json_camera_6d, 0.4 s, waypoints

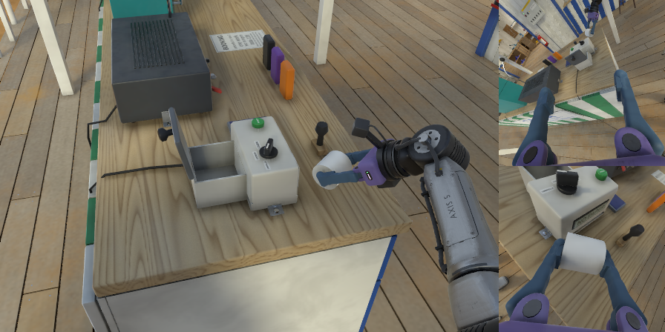R 167 6 804, -60 12 79, 64 -52 57, 54. L -460 -32 481, 81 1 59, 32 84 -45, 100. Camera 623, 0 -76 -65
{"right": {"position": [0.167, 0.006, 0.804], "rotation": [-0.481, -0.845, -0.234, 0.637, -0.521, 0.569], "gripper": 0.054}, "left": {"position": [-0.460, -0.032, 0.481], "rotation": [0.500, -0.547, -0.672, 0.318, 0.837, -0.445], "gripper": 0.100}}

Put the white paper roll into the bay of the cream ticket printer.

{"right": {"position": [0.110, -0.057, 0.767], "rotation": [-0.653, -0.715, -0.250, 0.451, -0.632, 0.630], "gripper": 0.044}, "left": {"position": [-0.460, -0.032, 0.481], "rotation": [0.500, -0.547, -0.671, 0.318, 0.837, -0.446], "gripper": 0.100}}
